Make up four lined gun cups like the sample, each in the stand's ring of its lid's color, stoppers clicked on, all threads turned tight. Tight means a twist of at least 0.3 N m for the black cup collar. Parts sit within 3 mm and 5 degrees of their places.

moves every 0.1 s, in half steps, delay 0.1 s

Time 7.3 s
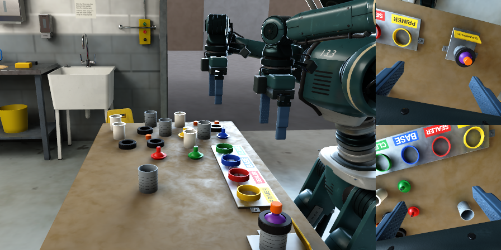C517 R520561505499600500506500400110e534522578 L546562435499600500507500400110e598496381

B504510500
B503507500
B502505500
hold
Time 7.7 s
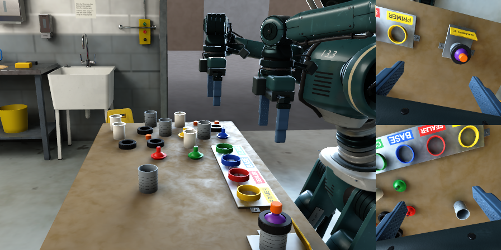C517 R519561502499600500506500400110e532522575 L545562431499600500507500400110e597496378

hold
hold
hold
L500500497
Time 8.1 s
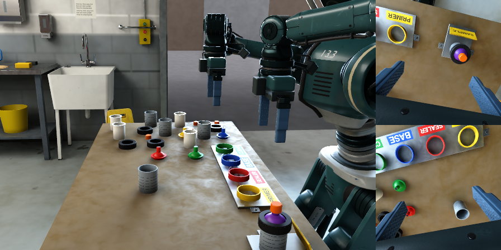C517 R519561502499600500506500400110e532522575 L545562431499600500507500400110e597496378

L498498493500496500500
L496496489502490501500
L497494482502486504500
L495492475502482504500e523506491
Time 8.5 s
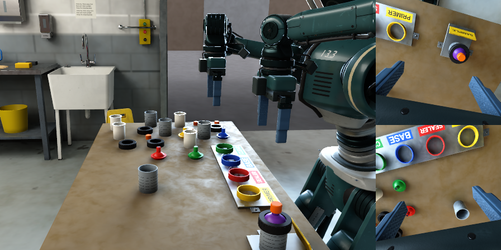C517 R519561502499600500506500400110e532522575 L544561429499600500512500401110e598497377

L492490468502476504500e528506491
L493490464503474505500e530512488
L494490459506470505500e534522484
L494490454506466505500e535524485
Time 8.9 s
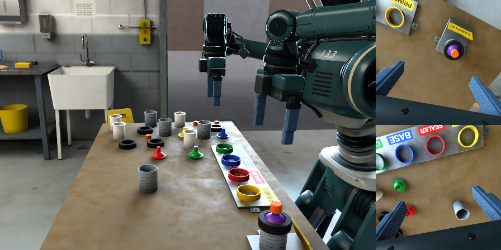C517 R519561502499600500506500400110e532522575 L543559421494600503533505406110e606501373

L495492452507462503500e537530483
L497494453510460503500e535536482
L497500453513460503500e535540482
L498504455514460501500e530548483
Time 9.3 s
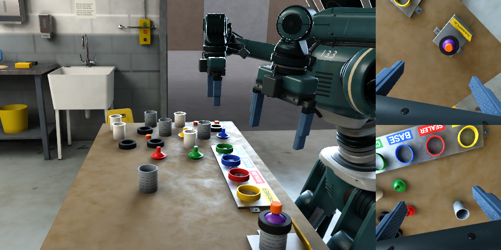C517 R519561502499600500506500400110e532522575 L542557410489599509560514421110e614509369

L497508459516460500500e524554483
L495512465518460500500e521554486
L494516472520462498500e512558489
L490520481519464495500e502566488
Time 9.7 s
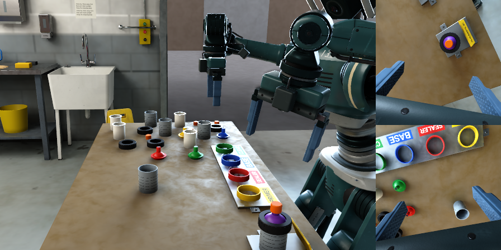C517 R519561502499600500506500400110e532522575 L541560402485597520581523446110e618522366

L486524489519466492500e489564491
L481526498519470492500
Re501500498 L477526509519474490500e470562499
L474526520517478488500e453570501
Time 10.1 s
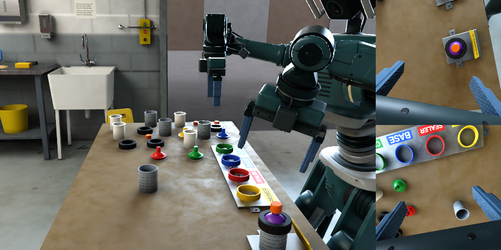C517 R519561502499600500506500400110e532522575 L538565400485594529591525468110e616531365

L464520528514482489500e448556504
L462518534511484486500e438542509
L462512541507486485500e433534513
L462508544504488485500e433522515
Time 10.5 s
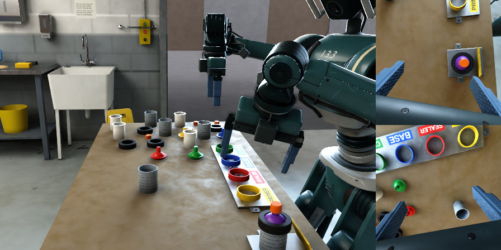C517 R519561502499600500506500400110e532522575 L530569407490592538597517483110e605544366

L462504547500492487500e432506517
L462498547494494488500e434496518
L463492545492492488500e430492523
L465488543489492491500e433486525
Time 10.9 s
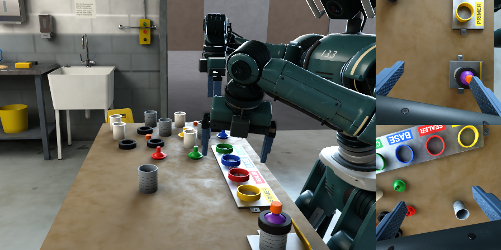C517 R519561502499600500506500400110e532522575 L522570417498593536599507490110e589546370

L469486542485494493500e437476526
L473484537484494495500e446472525
L475482531483492496500e451464525
L476480527483492496500e457462524
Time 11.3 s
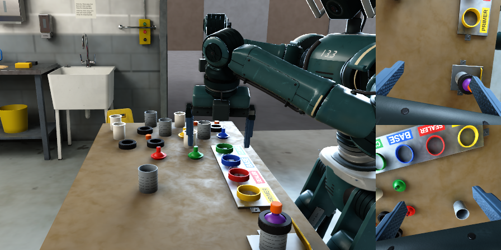C517 R519561502499600500506500400110e532522575 L514566427502597524600499496110e573540377

L478478521481492498500e459464526
L482478519482494500500e466464526
L485480516483494502500e475466521
L487482510483492502500e479468519
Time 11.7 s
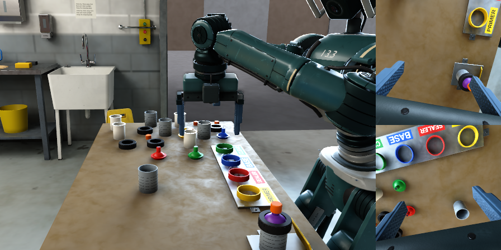C517 R519561502499600500506500400110e532522575 L510562430502599512600498501110e567533382

L489482507486494501500e479476519
L491484505489496501500e486478514
L493490505492496501500e491480511
L495494503494496501500
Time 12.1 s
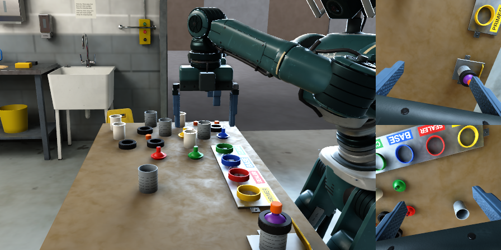C517 R519561502499600500506500400110e532522575 L508558432501600502600499506110e562527386

L497496500
hold
hold
hold
hold
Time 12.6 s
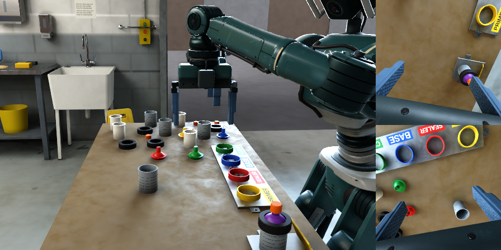C517 R519561502499600500506500400110e532522575 L508558432500600500600500507110e562526387

R500506500e500506500 L500506500e500506500
R500522500e500520500 L500522500e500520500
R500538500e500536500 L500538500e501534498
R500546500e500544500 L500546500e501542498
R500548500e500546500 L500548500e501546498
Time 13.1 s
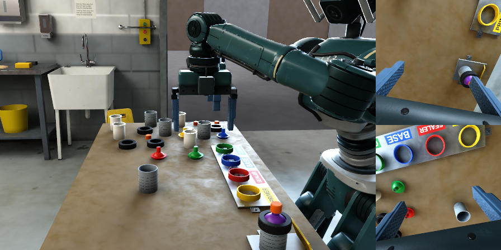C517 R519566502499600500506500400110e532527575 L508562432500600500600500507110e562530387

R500544500e500544500 L500544500e500544500
R500532500e501536498 L500530500e499538502
Re500520497 L500514500
hold
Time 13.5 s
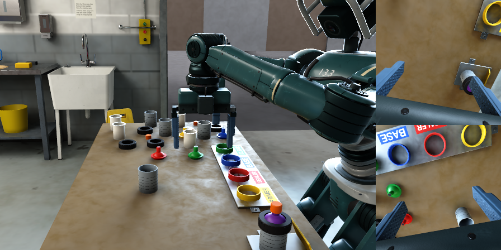C517 R519575502499600500506500400110e532536575 L508572432500600500600500507110e562540387

R500500500 L500498500499500502500
hold
hold
R502502510500508500500e504492511 L497506510500500500463
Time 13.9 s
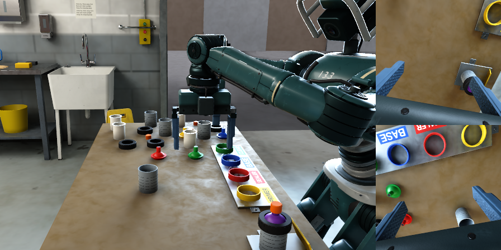C517 R519575502499600500506500400110e532537575 L508572432500600500600500507110e562540387

R504504524500518500500e510484526 L494510523e490492512
R507506542500532500500e516482544 L487518544e482488522
R508508560500546500500e522490559 L481526562e467498535
R512510574500556500500 L474534577e455506549
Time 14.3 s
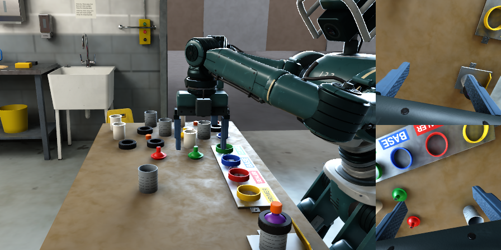C517 R520576507499600500492500400110e534534580 L506574437500600500600500507089e559538389

R513512583500562500500 L472540585e453508557
R513512585500564500500 L472540588
R513512585501564498500 L472538588
R514512584501564498500 L472538588503500500500
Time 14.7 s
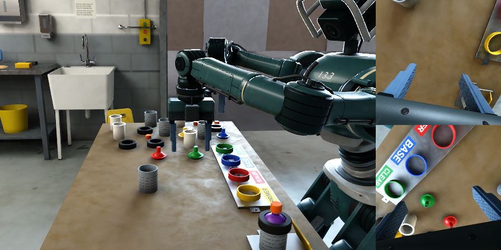C517 R523579524499600500449499414110e542535597 L500582455500600499600500507073e549540402

R514512584501564498500 L472538588
R514512584500564500500 L472538588
R513512585500564500500 L472538588
R513512585501566498500e567510557 L472538588
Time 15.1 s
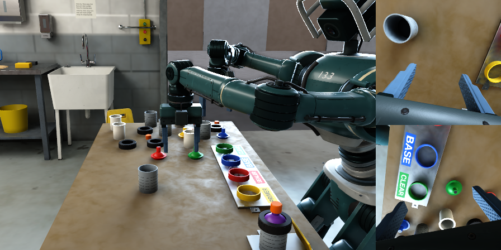C517 R526581543499600500414500449110e554538613 L494591475501600500600499507073e541544418

R513512583501564498500e568508550 L472538585
R513512583500564500500 L474536579
R514512584500564500500 L479530568
R513512585501564498500 L485522547
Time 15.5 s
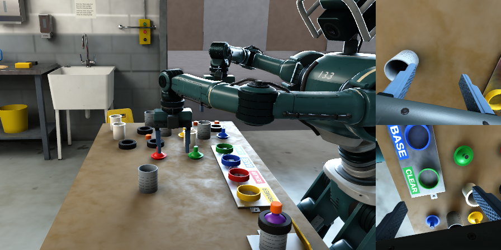C517 R528584562500600500400500496110e570541625 L487599493501600500600499507073e537547439

R511512584501564498500 L490512528
R513512583500564500500 L496506512
R514512581500564500500
R512510577503558500500
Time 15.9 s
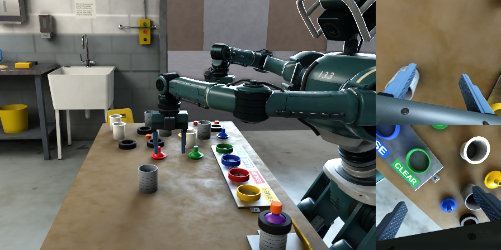C517 R531587581500600499411500545110e586546632 L485602501500600500600500507073e537549448

R510508567503550500500
R508506548500536500500
R504504529500522500500
R501502511
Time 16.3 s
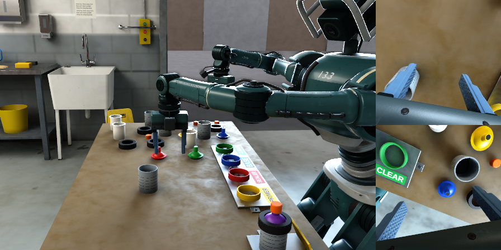C517 R534588595500600500434500575110e598548634 L485602501500600500600500507073e537549448

R499500502500502500500
R500500500
hold
hold
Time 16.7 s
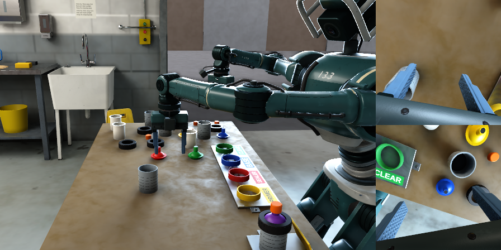C517 R534589597500600500437500578110e599549634 L485602501500600500600500507073e537549448

B505505500
B513513500
B522521500
B527526500
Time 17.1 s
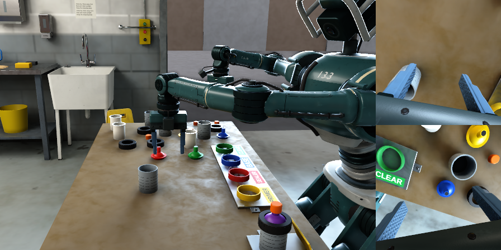C517 R532589595500600499437500578110e597549631 L483602499500600500600500507073e535549445

B527527500
B524524500
B518517500
B509508500
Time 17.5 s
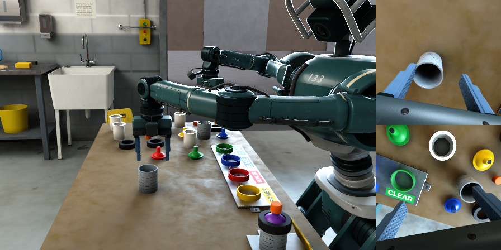C517 R521589582500600500437500578110e586549619 L472602486500600500600500507073e524549433

hold
hold
hold
hold
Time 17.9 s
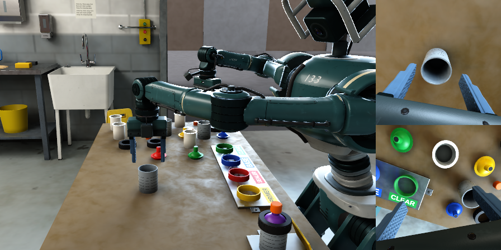C517 R519589580500600500437500578110e584549617 L470602484500600500600500507073e522549431

R498500499
hold
hold
L498512496
L496524492
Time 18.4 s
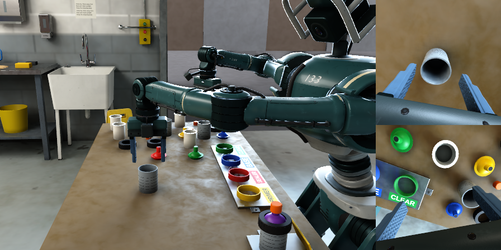C517 R519589580500600500437500578110e584549617 L470602484500600500600500507073e522549431

L496540492
L498548493
L500544497
L500530500
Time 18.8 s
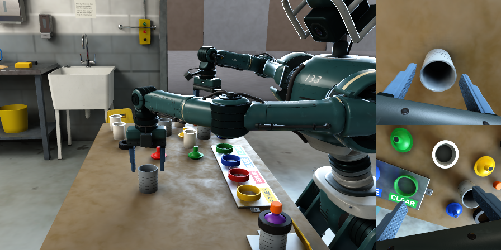C517 R519589580500600500437500578110e584549617 L469610482500600500600500507073e522553430

L502516501
hold
hold
L500498500500500500460
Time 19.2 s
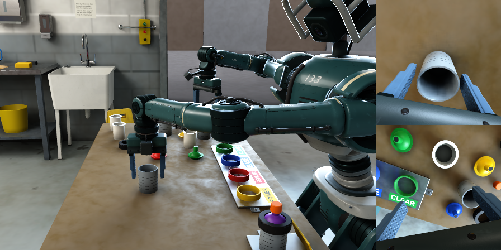C517 R519589580500600500437500578110e584549617 L469615482500600500600500507073e522555430

L500498500500500500460
L500500500500500500460
L500500500500500500460
L500500500500500500490
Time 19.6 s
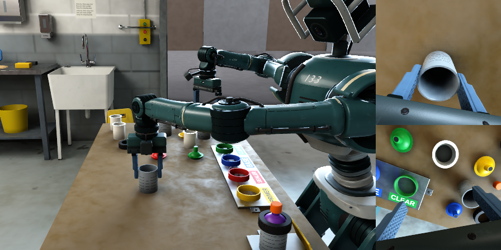C517 R519589580500600500437500578110e584549617 L469614482500600500600500507058e522555430

L500500500500500500490
L500500500500500500490
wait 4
R496502512500500500460 L500490500
R490506525500500500460 L503478500
R481514549500500500462 L518470497
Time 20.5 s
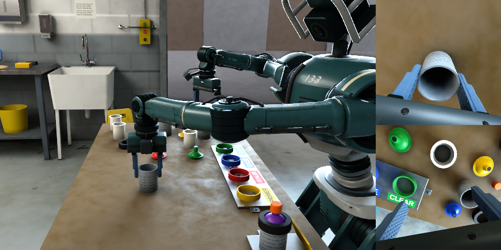C517 R518589582500600500437500578102e584549617 L469613482500600500600500507057e522555430

R472518570 L542468493
R467522584 L568472486
R464524592 L589480482
R463524593 L599488483
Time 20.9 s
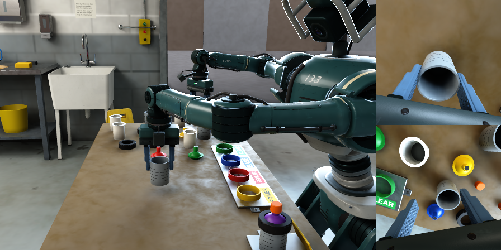C517 R512593598500600499437501578069e585549617 L481607480499600500600501507057e522551420

R460524596 L602490482498500499500
R460526596 L603492481
R461526595 L603494481
R461526595 L600496481
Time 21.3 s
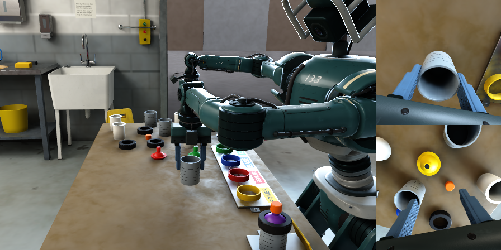C517 R503599619501600499437501578069e580549617 L503605477499600500600501507057e524550407

R460526594500500503500 L602496482
R462524588 L602498482
R468520577e437496479 L601500484e503502487
R476514555 L595500485e504502488
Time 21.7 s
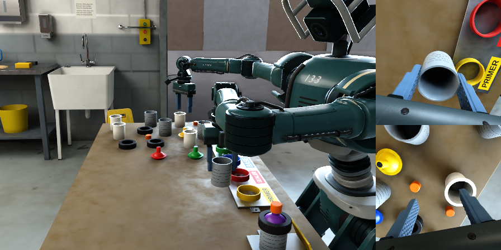C517 R495605641501600499437501578069e565549613 L529604472500600500600500507057e527550398

R483506533 L581500486e502496494
R493504515 L559500488e501496496
R496502505 L536500493500500500500e501502496
R497500500 L517500498
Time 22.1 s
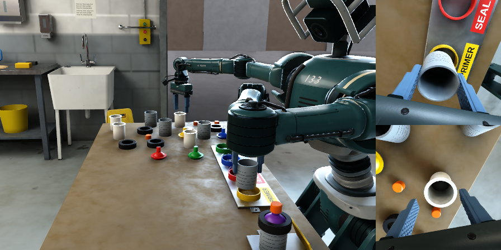C517 R493606646500600500437500578069e560549611 L542604470500600500600500507057e527550397

hold
hold
hold
R497506500 L502506504500500500508
R493514502 L502514507
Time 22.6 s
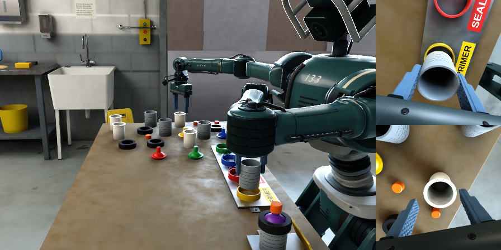C517 R493606646500600500437500578069e560549611 L543604470500600500600500507057e527550398

R495518503 L502526507
R497518500500500500497 L502536504501500498500
R498510499 L500532500501500498508
L500522500500500500515
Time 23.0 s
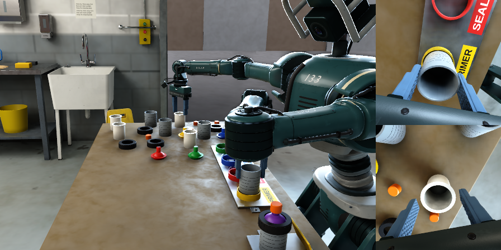C517 R492609646500600500437500578069e558550610 L543610471500600500600500507058e527553399

R500500500500500500497 L500510500
hold
R500500500500500500497
R500500500 L500500500
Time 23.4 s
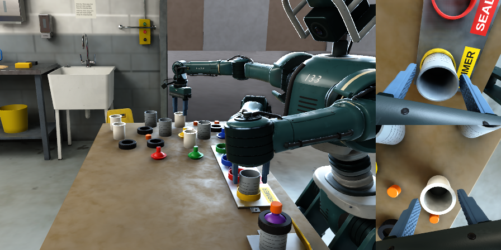C517 R492610646500600500437500578063e558550610 L543613471500600500600500507073e527555399

R500500500500500500497
hold
R500500500500500500497
hold
R500498500 L500498500
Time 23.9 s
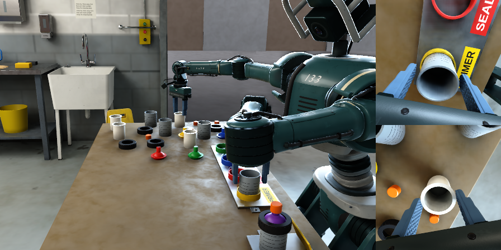C517 R492610646500600500437500578057e558550610 L543613471500600500600500507073e527555399

R500488500 L500488500
R501476496 L500476500502500501509
R503468477 L498464499506500502500
R508462455501500498500 L495456496514500501500
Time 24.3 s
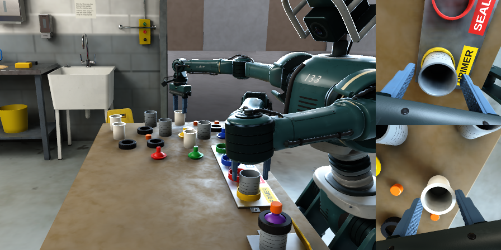C517 R492605644500600500437500578056e560549611 L543608471500600502600500507082e527553398

R512460428 L488460480523500501500
R515464406 L478468461530500501500
R515468399 L467476439532500502500
R516470397 L460480426530500501500
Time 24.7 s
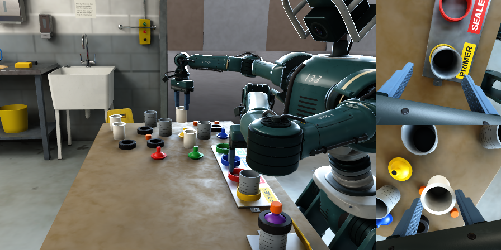C517 R495597625500600501437499578056e570548614 L538600463498597522600500507082e540553376

R516470397 L458482419530500501500
R516472397 L458486419530500501500
R516472395 L458488419530500501500
R515474396 L456486421533500501500
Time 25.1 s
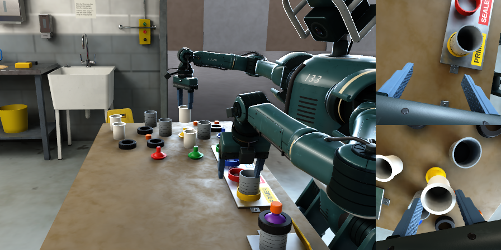C517 R498592605500600501437499578056e573548615 L530597447497591542600500507082e560555359

R515474396 L456484421534500502500
R515472396 L458486422534500502500
R516472397e470486489 L456486421534500502500
R516474397e463482485 L455484419534500502500
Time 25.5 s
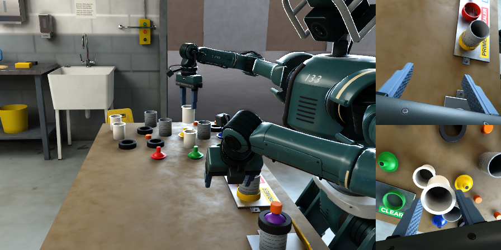C517 R501586582500600500437499578056e570547614 L521593429496577564600499508082e581555350

R521478398e461484484 L456482421533500504500
R524484398 L456482421534500502500
R526488398 L458482422536500503500
R531492399 L458484422534500502500e479506504
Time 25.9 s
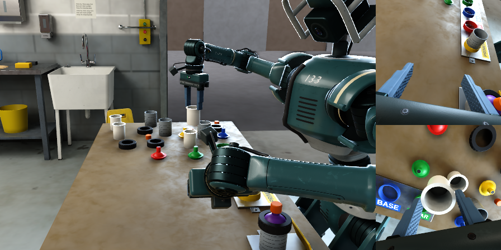C517 R507581556499600500437499578056e559542610 L510589409493554584600500508082e586556349

R535498400500500497500 L461484427532500502500
R537502401 L465484435526500503500
R540506401500500500500e445478460 L475492454519500502500
R542508400 L486494473512500502500
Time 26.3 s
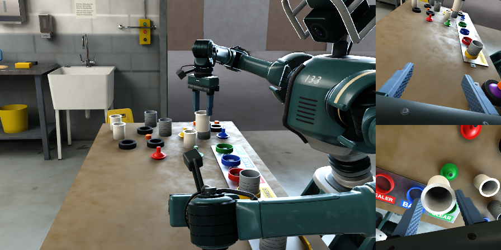C517 R515581534500600501437500578056e546539602 L502586395493536593600500508082e580558351

R543506403 L494496488
R543508403
R543508403
R543508403
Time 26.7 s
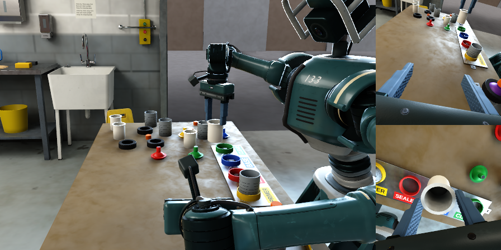C517 R524583515500600501437499578056e535536592 L502585393493534594600500508082e579559351

R541508402
R542508400e451478398
R541508402e459480395
R541508405e469484392
